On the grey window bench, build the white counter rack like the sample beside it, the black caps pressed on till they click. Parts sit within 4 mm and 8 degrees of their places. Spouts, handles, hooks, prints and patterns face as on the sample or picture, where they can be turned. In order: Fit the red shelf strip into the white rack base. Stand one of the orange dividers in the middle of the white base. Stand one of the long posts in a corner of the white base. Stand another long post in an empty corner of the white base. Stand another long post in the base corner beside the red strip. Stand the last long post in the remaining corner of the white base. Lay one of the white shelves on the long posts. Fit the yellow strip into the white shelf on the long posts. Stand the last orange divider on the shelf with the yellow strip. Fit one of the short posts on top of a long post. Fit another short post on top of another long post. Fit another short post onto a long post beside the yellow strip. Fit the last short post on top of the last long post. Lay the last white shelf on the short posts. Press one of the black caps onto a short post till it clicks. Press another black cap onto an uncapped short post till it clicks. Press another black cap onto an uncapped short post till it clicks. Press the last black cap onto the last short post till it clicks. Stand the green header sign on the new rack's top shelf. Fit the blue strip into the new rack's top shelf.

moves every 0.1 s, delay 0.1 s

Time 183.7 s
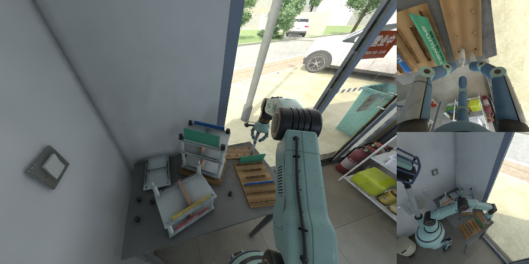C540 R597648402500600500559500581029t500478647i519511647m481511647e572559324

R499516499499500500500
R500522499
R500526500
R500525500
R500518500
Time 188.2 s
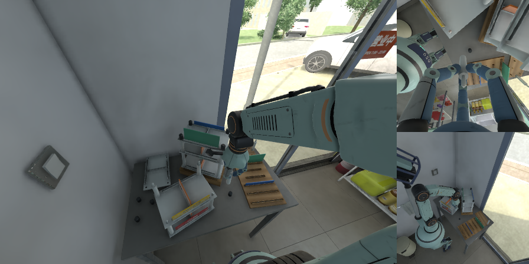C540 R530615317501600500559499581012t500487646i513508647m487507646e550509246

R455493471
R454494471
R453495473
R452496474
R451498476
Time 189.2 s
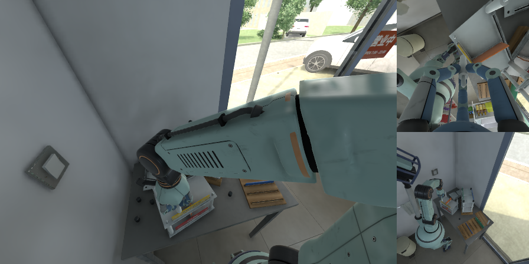C540 R481615290502600500559499581012t500487646i513507647m487507646e546510255

R474520490
R487518496
R495513499
hold
hold
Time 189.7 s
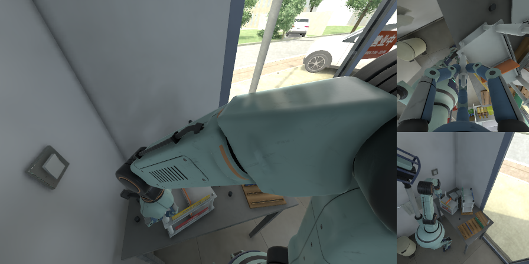C540 R473622287501600500559499581012t500487646i513507647m487507646e538511259

hold
R499502499t500515492i480488487m519490488
R498505499501500501500t500516492i479487486m521489487
R499507499t500516491i479487485
R500508500
R500509500
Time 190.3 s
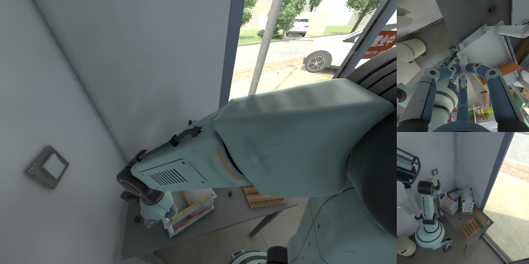C540 R473625287500600501559499581012t500487646i513507646m488507646e537511260

R500510500
R500510499m521489487
R499512499
R499510500
R500508500
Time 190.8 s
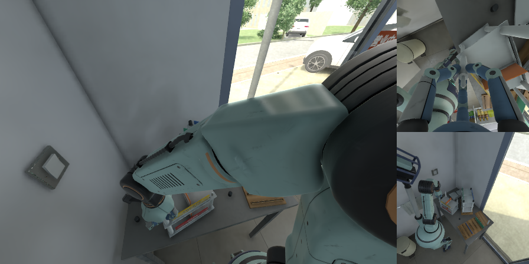C540 R472629287500600501559499581011t500487646i512507646m488507646e534512261

hold
R500506500t500517491i479488487m520488487
R500503500
R500501500
R500501500
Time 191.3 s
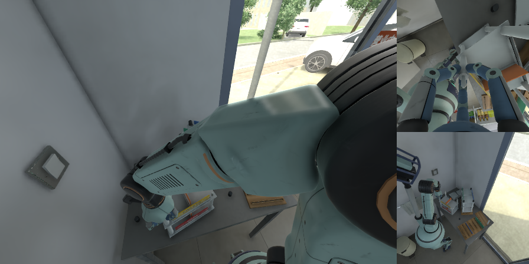C540 R472629287500600501559499581012t500487646i513508646m488507646e535512261

hold
R500501500
hold
R500500500
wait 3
Rt500514493i482489489m518490490
Rt500506497i492495496m508496496
Rt500499500i501500500m499500500
R500501500t500497500i502501500m498501500
Rt500496500i504502500m496502500
Rt500492500i506503500m494504500
Ri506503500m494504500
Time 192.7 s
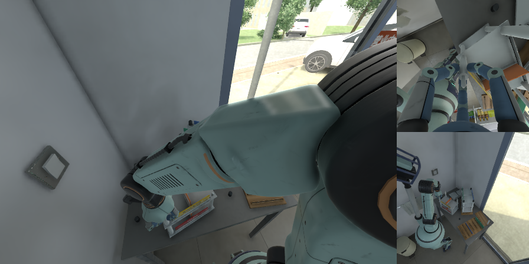C540 R473629287500600501559499581021t500482646i517510646m484509646e535512261

Ri503502500m497502500
hold
R500495500
R500488500
R501478500
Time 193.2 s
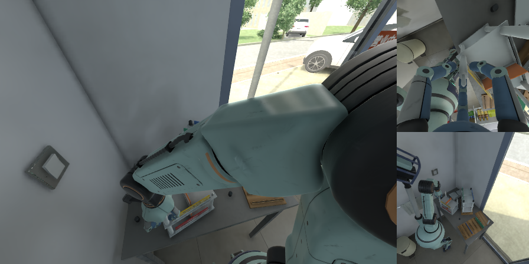C540 R473627287500600501559499581029t500477646i520512646m481511646e536511260

R502470500
R509466501
R518466503
R531473507
R542482512
